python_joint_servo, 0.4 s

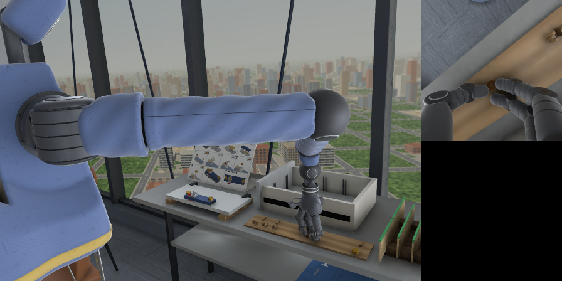R joints 90 38 -114 81 -66 3 76, 853 -328 11, 0 0 -100, 54 84 0, 7, tips 0 -17 159, 15 15 161, -15 9 159. Torso joints 741. Base. Camera -163 -959 684, 64 73 -23, 74 -67 -8
arm.servo_j([1.563, 0.663, -1.997, 1.413, -1.147, 0.056, 1.332])
arm.gripper.move(0.007)
arm.move_thumb(0.000, -0.017, 0.159)
arm.move_index(0.015, 0.015, 0.161)
arm.move_middle(-0.015, 0.009, 0.159)
torso.move(0.741)
base.move(0.000, 0.000, 0.000)

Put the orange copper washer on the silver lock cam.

arm.servo_j([1.619, 0.731, -1.966, 1.538, -1.142, 0.000, 1.360])
arm.gripper.move(0.000)
arm.move_thumb(0.000, -0.014, 0.157)
arm.move_index(0.015, 0.011, 0.159)
arm.move_middle(-0.015, 0.008, 0.159)
torso.move(0.740)
base.move(0.000, 0.000, -0.001)
